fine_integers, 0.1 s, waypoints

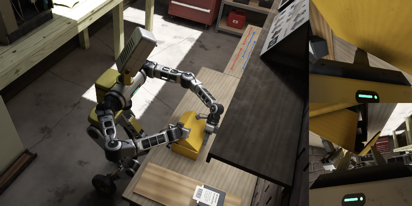R 453 -72 150, 3 82 -57, -100 -1 -6, 60. L 584 -42 63, 0 -53 -85, 0 85 -53, 0. Base. Camera 713 -1108 1347, -28 66 -70, 90 44 5
45277,-7163,15004,-16567,15983,8038,6003,58382,-4181,6288,29,-30203,8628,0,0,0,0

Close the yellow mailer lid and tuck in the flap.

45804,-7217,14148,-16844,14029,5375,4237,58535,-4149,6297,172,-30166,8652,0,60,0,-2
